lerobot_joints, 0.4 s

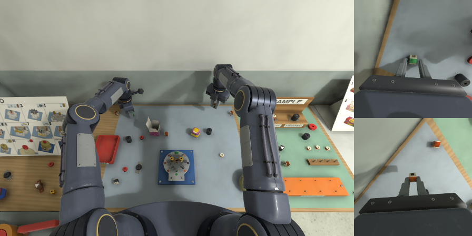R joints -2 73 -10 38 -11 69 43, 678 -206 894, 0 0 -100, -63 -77 0, 18. L joints 18 82 33 34 -57 71 -59, 675 271 823, 0 1 -100, -92 -38 0, 31. Torso joints 584. Base. Head 0 52. Camera 50 1 1591, 61 0 -79, 0 -100 0
{"right_j1.pos": -2.3, "right_j2.pos": 73.4, "right_j3.pos": -10.3, "right_j4.pos": 37.8, "right_j5.pos": -11.0, "right_j6.pos": 69.1, "right_j7.pos": 42.5, "right_grip.pos": 16, "left_j1.pos": 17.6, "left_j2.pos": 81.7, "left_j3.pos": 33.4, "left_j4.pos": 34.1, "left_j5.pos": -57.0, "left_j6.pos": 71.5, "left_j7.pos": -58.9, "left_grip.pos": 28, "t1.pos": 584.0, "forward.pos": 0.0, "left.pos": 0.0, "turn_left.pos": 0.0, "pan.pos": 0.1, "tilt.pos": 52.0}

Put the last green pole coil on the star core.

{"right_j1.pos": -2.3, "right_j2.pos": 73.4, "right_j3.pos": -10.3, "right_j4.pos": 37.7, "right_j5.pos": -11.0, "right_j6.pos": 69.1, "right_j7.pos": 42.5, "right_grip.pos": 9, "left_j1.pos": 17.6, "left_j2.pos": 81.8, "left_j3.pos": 33.4, "left_j4.pos": 33.9, "left_j5.pos": -56.9, "left_j6.pos": 71.6, "left_j7.pos": -59.0, "left_grip.pos": 9, "t1.pos": 583.9, "forward.pos": 0.0, "left.pos": 0.0, "turn_left.pos": 0.0, "pan.pos": 0.0, "tilt.pos": 52.0}
